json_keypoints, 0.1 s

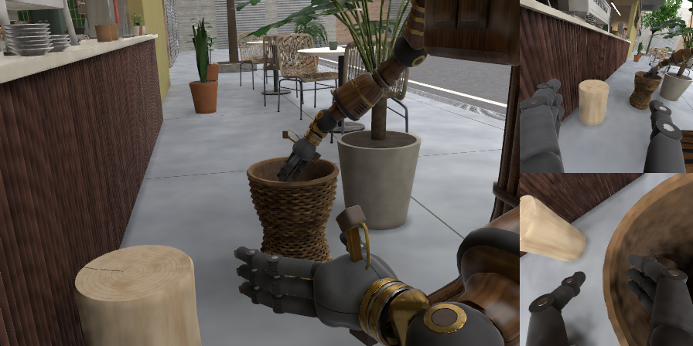R 385 -621 490, 64 6 -77, -29 -91 -31, 62, tips 0 -41 145, 23 39 146, 0 39 146, -23 39 146. L 535 358 711, 34 -94 -7, -94 -34 4, 126, tips 0 76 145, 23 -74 147, 0 -74 147, -23 -74 147. Camera 641 877 988, -11 -95 -30, -99 13 -5
{"right": {"points": [308.8, -628.0, 582.1, 396.9, -583.6, 502.4, 373.2, -658.3, 477.1], "thumb": [0.0, -40.9, 144.9], "index": [23.0, 39.1, 146.4], "middle": [0.0, 39.1, 146.4], "ring": [-23.0, 39.1, 146.4]}, "left": {"points": [493.8, 470.9, 719.4, 466.1, 333.3, 713.5, 603.2, 383.5, 708.3], "thumb": [0.0, 75.8, 144.9], "index": [23.0, -74.1, 146.5], "middle": [0.0, -74.1, 146.5], "ring": [-23.0, -74.1, 146.5]}}

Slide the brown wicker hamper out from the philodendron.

{"right": {"points": [314.4, -632.4, 551.8, 399.9, -596.5, 469.1, 381.2, -654.8, 449.6], "thumb": [0.0, -28.9, 144.9], "index": [23.0, 27.1, 146.4], "middle": [0.0, 27.1, 146.4], "ring": [-23.0, 27.1, 146.4]}, "left": {"points": [493.7, 471.2, 719.2, 465.9, 333.6, 713.3, 603.1, 383.8, 708.1]}}
